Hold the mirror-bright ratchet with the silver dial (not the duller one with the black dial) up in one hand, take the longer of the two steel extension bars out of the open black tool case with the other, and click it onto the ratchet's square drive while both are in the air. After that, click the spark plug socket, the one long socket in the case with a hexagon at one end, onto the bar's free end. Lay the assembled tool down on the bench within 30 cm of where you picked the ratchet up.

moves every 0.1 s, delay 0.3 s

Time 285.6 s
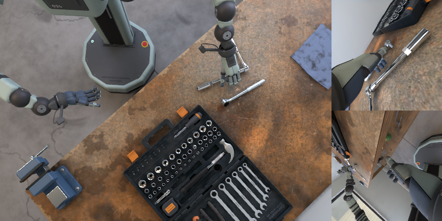C583 R432727292588470537529595510000t554580567i520568589m504571594r489566589e328693315 L559742312506599487461514591000t554419567i519432588m504429593r489434589e533678407

L496451505
L497456505
L498467504
L498478503
L498489502
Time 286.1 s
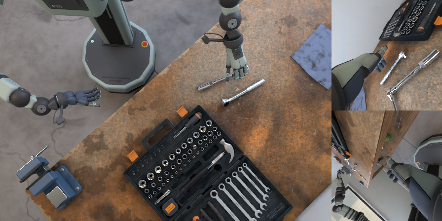C583 R431727293588470537529595510000t554580567i520568589m504571594r489566589e328693316 L559718313506599487461514591000t554419567i519432588m504429593r489434589e531673409

L499496501
hold
hold
hold
L499499501499500500500
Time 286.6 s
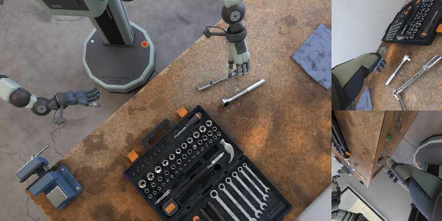C583 R432727293588470537529595510000t554580567i520568589m504571594r489566589e328693315 L559713314506599488461514591000t554419567i519432588m504429593r489434589e531671408

hold
hold
hold
hold
hold
hold
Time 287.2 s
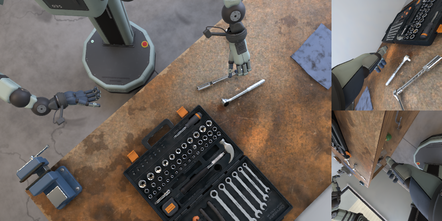C583 R432727293588470537529595510000t554580567i520568589m504571594r489566589e328693315 L559713314506599487461514591000t554419567i519432588m504429593r489434589e531672409

hold
hold
hold
hold
hold
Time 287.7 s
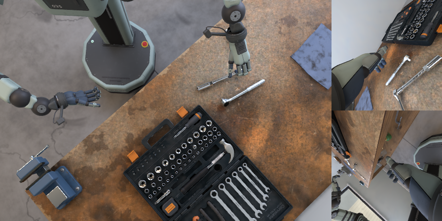C583 R432727293588470537529595510000t554580567i520568589m504571594r489566589e328693315 L559713314506599487461514591000t554419567i519432588m504429593r489434589e531672409

done
